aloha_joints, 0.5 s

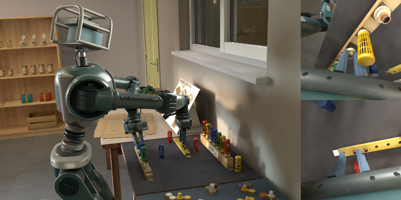R joints 81 -3 -100 63 -93 78 -116, 486 68 68, -2 0 -100, -4 100 0, 27. L joints 72 43 -107 138 49 -64 33, 266 64 62, 11 -32 -94, 94 34 -1, 16. Torso joints 416. Base. Camera 92 -1508 670, 15 96 -23, 99 -16 -5
[1.260, 0.744, -1.861, 2.417, 0.855, -1.125, 0.581, 0.15, 1.418, -0.050, -1.738, 1.092, -1.619, 1.364, -2.028, 0.25, 0.416, 0.000, 0.000, 0.000]

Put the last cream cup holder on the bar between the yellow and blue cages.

[1.260, 0.745, -1.861, 2.416, 0.856, -1.125, 0.581, 0.11, 1.372, -0.120, -1.755, 0.947, -1.636, 1.330, -2.064, 0.25, 0.415, 0.000, 0.000, 0.000]
